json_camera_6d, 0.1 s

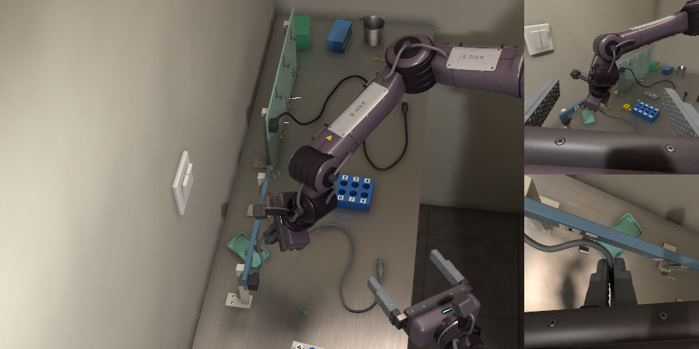R 17 131 1755, -40 38 83, -20 -92 33, 5. L 232 157 1353, -45 -62 64, 89 -33 31, 110. Camera 2381, -7 -63 -77
{"right": {"position": [0.017, 0.131, 1.755], "rotation": [-0.897, 0.034, -0.440, -0.198, -0.923, 0.331], "gripper": 0.005}, "left": {"position": [0.232, 0.157, 1.353], "rotation": [-0.016, -0.710, -0.704, 0.892, -0.329, 0.311], "gripper": 0.110}}

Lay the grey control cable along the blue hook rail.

{"right": {"position": [0.019, 0.133, 1.758], "rotation": [-0.900, 0.038, -0.434, -0.201, -0.920, 0.336], "gripper": 0.000}, "left": {"position": [0.232, 0.157, 1.353], "rotation": [-0.015, -0.710, -0.704, 0.892, -0.328, 0.311], "gripper": 0.110}}
